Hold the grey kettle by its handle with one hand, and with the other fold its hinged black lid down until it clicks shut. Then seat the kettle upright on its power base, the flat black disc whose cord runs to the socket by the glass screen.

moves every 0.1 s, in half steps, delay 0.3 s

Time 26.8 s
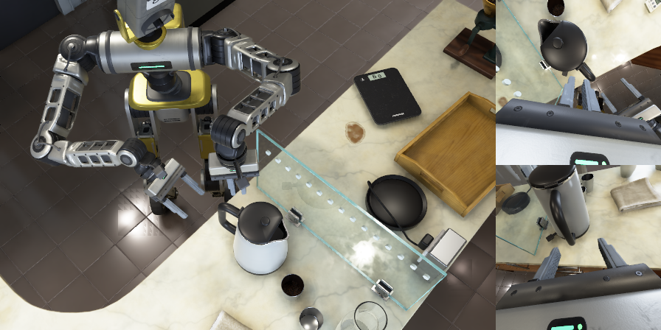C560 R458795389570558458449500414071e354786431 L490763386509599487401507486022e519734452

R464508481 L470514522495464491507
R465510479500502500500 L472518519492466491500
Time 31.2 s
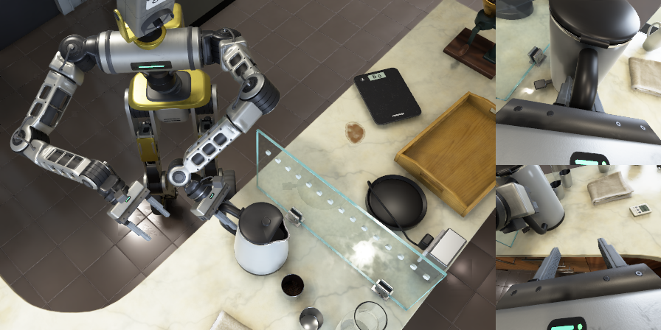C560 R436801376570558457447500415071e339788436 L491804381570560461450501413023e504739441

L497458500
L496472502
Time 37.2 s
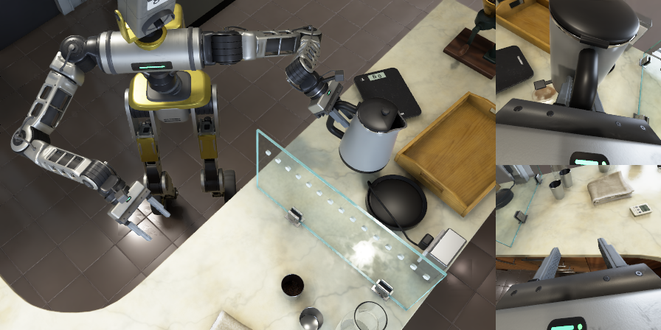C560 R437801376569558457447500415071e339788436 L571790455571561464454500411023e544789537

hold
hold
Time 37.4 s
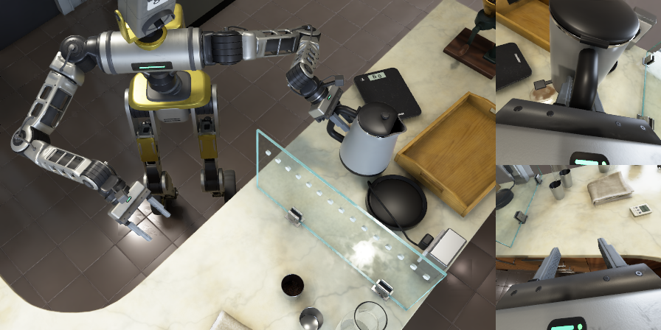C560 R437801376569558457447500415071e339788436 L572793454571561464455501411023e543790538

hold
hold
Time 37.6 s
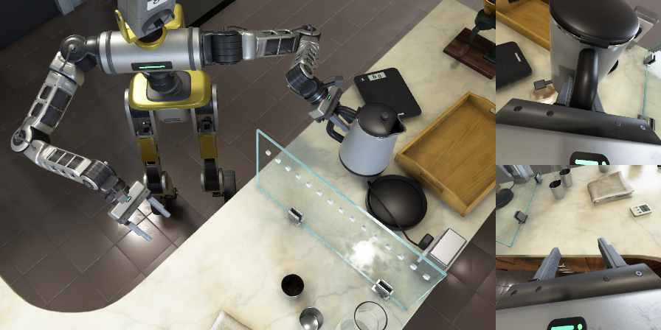C560 R437801376569558457447500415071e339788436 L572793454571561464455501411023e543790538

L499486502
L499484502
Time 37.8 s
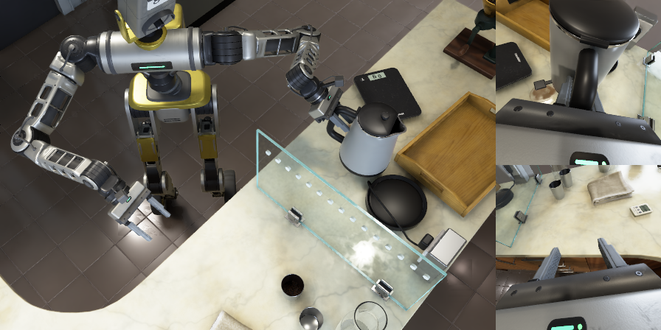C560 R437801376569558457447500415071e339788436 L572793454571561464455500411023e543790538

hold
hold
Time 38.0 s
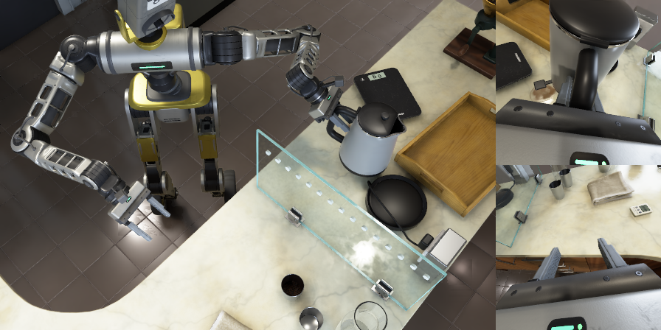C560 R437801376569558457447500415071e339788436 L572793454571561464455501411023e543790538

hold
L496496502495500491500
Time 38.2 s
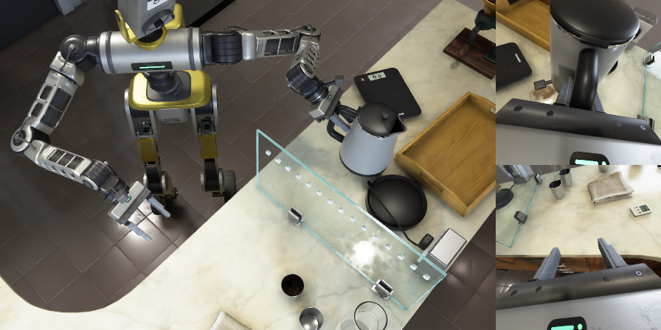C560 R437801376569558457447500415071e339788436 L572793454571561464455500411023e543790538

L496502502
L498506499
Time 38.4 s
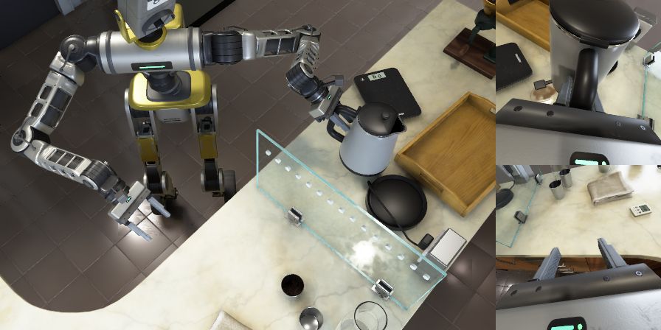C560 R437801376569558457447500415071e339788436 L572793454571561464455501411023e543790538

L502506494
L507502488
